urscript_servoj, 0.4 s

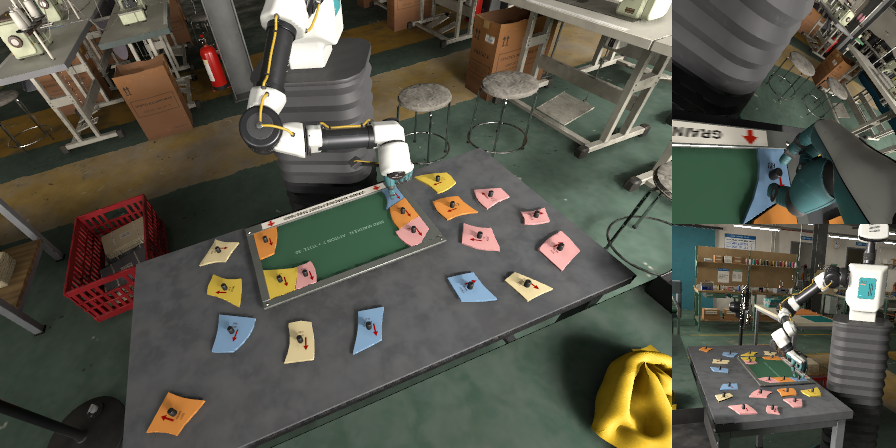R joints -24 50 113 83 -72 -79, 240 -305 36, 0 3 -100, 4 100 3, 15, tips 15 27 125, 15 69 126, 7 45 67, -10 41 59, -22 40 54. Torso joints 445. Base. Camera 292 -1093 737, -21 66 -72, 98 17 -13
servoj([-0.4112, 0.8647, 1.9754, 1.4411, -1.2525, -1.3719])
rq_move(215)
set_thumb([0.015, 0.027, 0.125])
set_index([0.015, 0.069, 0.126])
set_middle([0.007, 0.045, 0.067])
set_ring([-0.010, 0.041, 0.059])
set_little([-0.022, 0.040, 0.054])
set_torso([0.445])
set_base([0.000, 0.000, 0.0000])

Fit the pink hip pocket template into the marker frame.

servoj([-0.4783, 1.0321, 2.0541, 1.5377, -1.0949, -1.2641])
rq_move(203)
set_thumb([0.015, 0.023, 0.124])
set_index([0.015, 0.071, 0.125])
set_middle([0.006, 0.044, 0.073])
set_ring([-0.010, 0.041, 0.064])
set_little([-0.021, 0.040, 0.058])
set_base([0.000, 0.000, 0.0001])
